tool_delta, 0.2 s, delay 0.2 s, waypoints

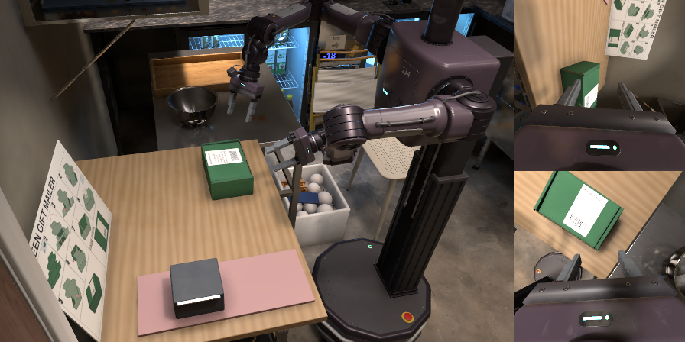R -39 789 1213, -23 93 -30, -79 0 61, 70. L 72 813 1005, -91 34 -23, -33 -94 -8, 70. Base. Camera 955, 2 65 76, 100 -3 0

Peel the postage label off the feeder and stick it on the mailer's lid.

done
